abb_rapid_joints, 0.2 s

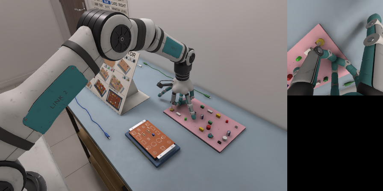R joints -10 59 65 0 55 11, 730 121 816, 0 0 -100, 100 -2 0, 3, tips 0 -9 132, 108 -35 133, 7 7 133, -7 7 133, -110 -36 132. Torso joints 653. Base. Camera 195 -317 1403, 47 64 -61, 77 -63 -7
MoveAbsJ [-10.1,59.4,65.1,0.2,55.5,10.9], vmax, fine, tool0;
g_MoveTo 2.6;
Set_thumb [0.0,-8.8,132.5];
Set_index [108.1,-35.0,133.3];
Set_middle [6.6,6.6,133.0];
Set_ring [-6.7,7.1,133.1];
Set_little [-109.6,-35.9,132.1];
Set_torso [652.8];
Set_base [0.0,0.0,0.0];

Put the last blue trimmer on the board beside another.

MoveAbsJ [-10.1,58.0,65.7,0.2,56.2,10.9], vmax, fine, tool0;
g_MoveTo 0.0;
Set_thumb [0.0,-7.8,131.9];
Set_index [106.7,-34.7,134.0];
Set_middle [4.6,6.0,131.9];
Set_ring [-4.5,6.4,131.6];
Set_little [-110.0,-36.2,131.9];
